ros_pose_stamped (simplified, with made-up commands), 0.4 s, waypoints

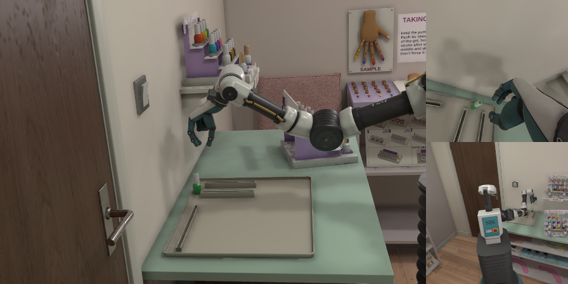R 596 -583 173, 2 2 -100, 68 -73 0, 23, tips 15 28 124, 23 66 125, 6 65 125, -10 41 66, -21 39 60. Base. Camera 1083 927 691, -31 -90 -31, -93 35 -8
pose: {position: {x: 0.5965, y: -0.5827, z: 0.1734}, orientation: {x: -0.930, y: -0.367, z: -0.012, w: 0.007}}
gripper: {position: 0.0227}
thumb: {thumb_x: 0.0148, thumb_y: 0.0280, thumb_z: 0.1242}
index: {index_x: 0.0234, index_y: 0.0659, index_z: 0.1251}
middle: {middle_x: 0.0064, middle_y: 0.0655, middle_z: 0.1254}
ring: {ring_x: -0.0103, ring_y: 0.0406, ring_z: 0.0655}
little: {little_x: -0.0214, little_y: 0.0393, little_z: 0.0596}
base: {forward: 0.0000, left: 0.0000, turn_left: 0.000}

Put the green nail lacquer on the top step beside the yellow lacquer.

pose: {position: {x: 0.6289, y: -0.5924, z: 0.0961}, orientation: {x: -0.932, y: -0.363, z: -0.001, w: -0.001}}
gripper: {position: 0.0228}
thumb: {thumb_x: 0.0149, thumb_y: 0.0278, thumb_z: 0.1242}
index: {index_x: 0.0235, index_y: 0.0651, index_z: 0.1247}
ring: {ring_x: -0.0103, ring_y: 0.0406, ring_z: 0.0652}
little: {little_x: -0.0210, little_y: 0.0393, little_z: 0.0597}
base: {forward: 0.0000, left: 0.0001, turn_left: 0.000}
